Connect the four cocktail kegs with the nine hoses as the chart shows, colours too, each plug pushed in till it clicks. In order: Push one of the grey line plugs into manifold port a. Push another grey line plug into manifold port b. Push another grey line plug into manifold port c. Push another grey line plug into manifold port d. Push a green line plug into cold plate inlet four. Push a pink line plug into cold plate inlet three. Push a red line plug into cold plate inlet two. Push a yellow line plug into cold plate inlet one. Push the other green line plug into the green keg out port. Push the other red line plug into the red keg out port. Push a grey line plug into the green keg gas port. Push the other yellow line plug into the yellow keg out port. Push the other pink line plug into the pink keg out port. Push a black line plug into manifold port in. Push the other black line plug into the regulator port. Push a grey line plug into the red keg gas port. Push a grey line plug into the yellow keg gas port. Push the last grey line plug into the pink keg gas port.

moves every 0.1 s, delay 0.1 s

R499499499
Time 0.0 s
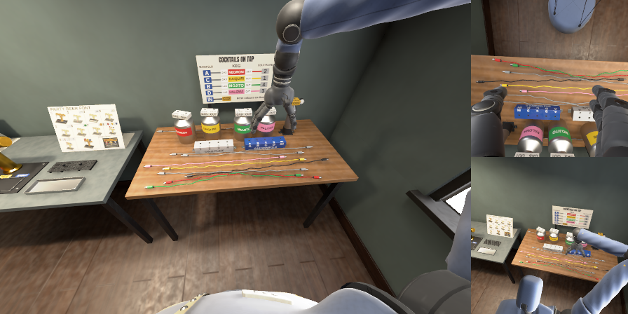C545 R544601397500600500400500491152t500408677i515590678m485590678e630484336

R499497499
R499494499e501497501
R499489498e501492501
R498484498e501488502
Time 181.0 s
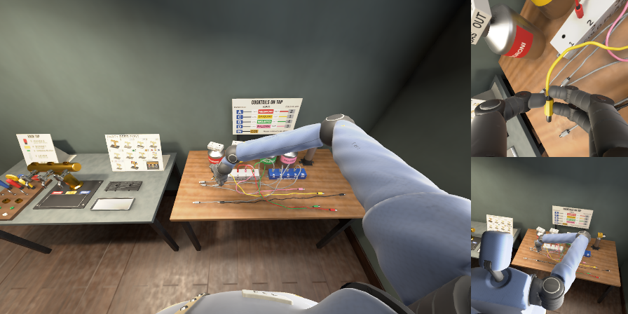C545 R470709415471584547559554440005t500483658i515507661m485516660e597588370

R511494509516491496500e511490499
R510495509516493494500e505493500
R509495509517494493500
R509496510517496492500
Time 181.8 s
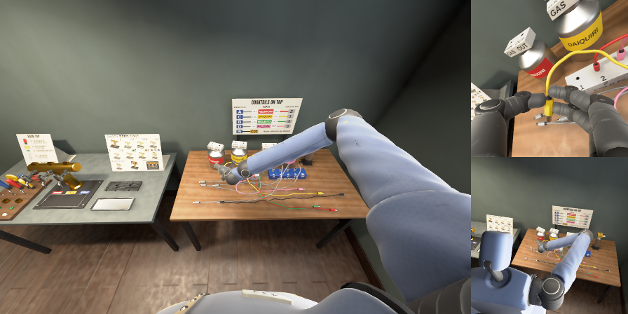C545 R480705426473559576580558484005t500483658i515507661m485515660e599583371

R505498510514504488500
R504500510513505487500
R504500510513506487500
R504501510513507487500
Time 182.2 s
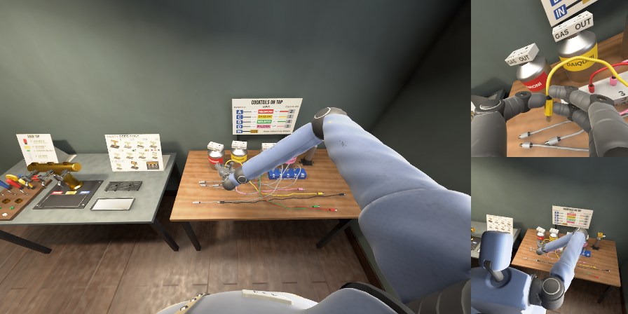C545 R484705431485546588588546491005t500483658i515507661m485515661e587583374

R505503511511509487500
R504505510510510487500
R504506509510510487500
R503507509510511487500
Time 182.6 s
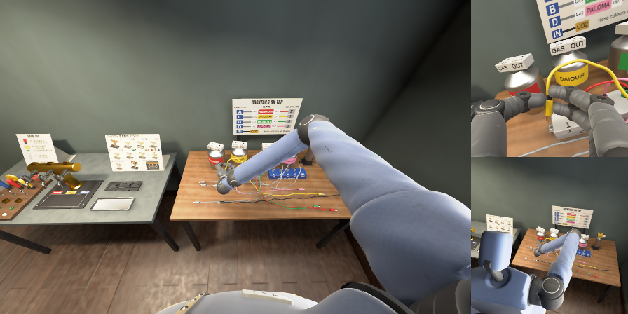C545 R487706437503532595595530487005t500483658i515507661m485515661e577591374

R502509510509512488500
R501512509509513489500
R502513509509514489500
R502515508508514490500
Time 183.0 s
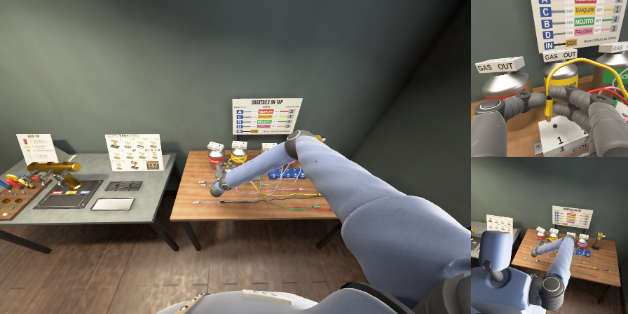C545 R489709441521519596595517475005t500483658i515507661m485515661e566607370

R501517508507512491500
R502519508504507494500
R503519507
R503511505
